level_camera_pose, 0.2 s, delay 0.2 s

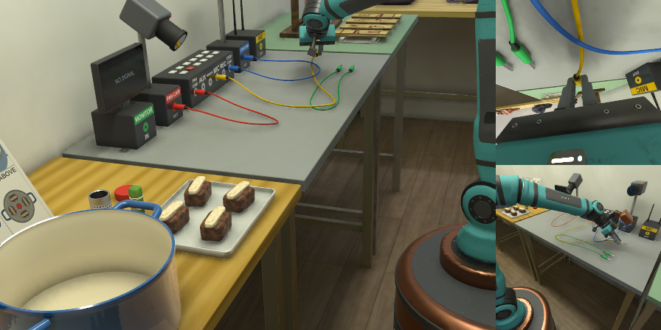R 194 521 2042, 4 71 70, -100 0 5, 13. Camera 1439, -2 41 91, 100 6 0
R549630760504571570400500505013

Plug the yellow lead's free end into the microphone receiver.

R540630772479571567404499470000
